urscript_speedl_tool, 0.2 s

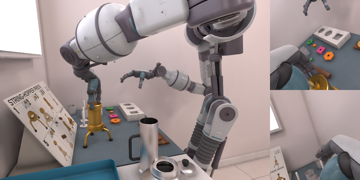R -27 162 1109, -50 52 -69, -87 -30 40, 119, tips 21 -14 152, 30 130 154, 6 130 155. L -185 191 698, 0 100 -1, 1 -1 -100, 62, tips 22 -16 153, 30 -98 155, 6 -98 155. Base. Camera 1192, 0 19 98, 100 1 0

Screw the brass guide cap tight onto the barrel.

speedl(in_tool([0.000, 0.000, 0.000, 0.00, 0.00, 0.00]), a=5) # right
rq_move(0) # right
set_thumb([0.000, 0.000, 0.000]) # right
set_index([0.000, 0.000, 0.000]) # right
set_middle([0.000, 0.000, 0.000]) # right
speedl(in_tool([-0.001, -0.006, 0.000, 0.00, -0.02, 2.04]), a=5) # left
rq_move(155) # left
set_thumb([-0.001, 0.008, 0.004]) # left
set_index([0.000, 0.000, 0.000]) # left
set_middle([0.000, 0.000, 0.000]) # left
set_base([0.000, 0.000, 0.00])
